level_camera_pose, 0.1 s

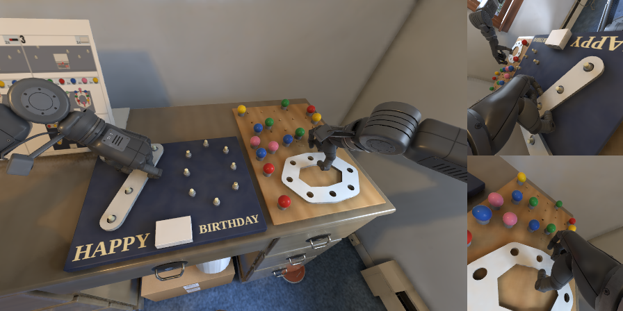R 257 394 356, 0 100 0, -8 0 100, 31, tips 15 15 107, 16 79 107, 6 44 74, -10 40 66, -22 39 59. L -193 395 271, 2 99 17, -98 -1 18, 23, tips 17 -21 107, 17 -73 107, 6 -45 63, -10 -44 55, -22 -42 51. Base. Head -15 33. Camera 412, 6 75 66, 100 -7 0
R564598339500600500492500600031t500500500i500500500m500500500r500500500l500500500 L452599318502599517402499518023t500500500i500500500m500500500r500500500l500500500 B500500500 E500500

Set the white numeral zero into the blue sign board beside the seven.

R564601339500600500492500600031t500501500 L452599318502599517402499518008t501485495i502515495l501501500
